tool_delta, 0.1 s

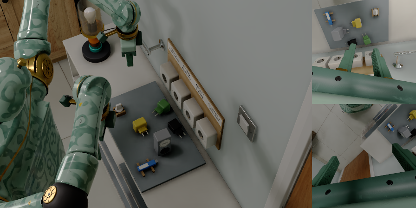R -174 1193 732, 0 100 0, 13 0 99, 110. L -116 1324 1123, 0 100 -1, -7 1 100, 34. Base. Camera 2507, -2 82 58, 100 2 0

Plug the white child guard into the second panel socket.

R500500500 L512510549499499492500 B500500500
